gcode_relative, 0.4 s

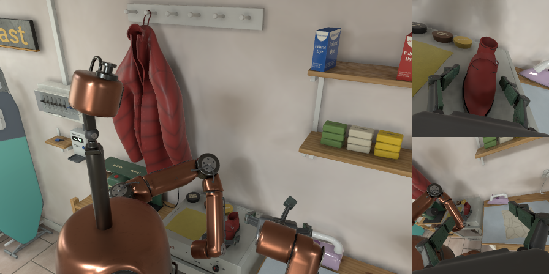R 501 -215 513, 44 75 -49, 84 -53 -6, 138. L 511 299 26, 64 66 -40, 72 -70 0, 110. Camera 96 -945 1181, 22 87 -43, 97 -26 -2

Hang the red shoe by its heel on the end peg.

T2 G91 G1 X0.4 Y0.0 Z-0.4 A0.0 B0.0 C0.0 S70.0
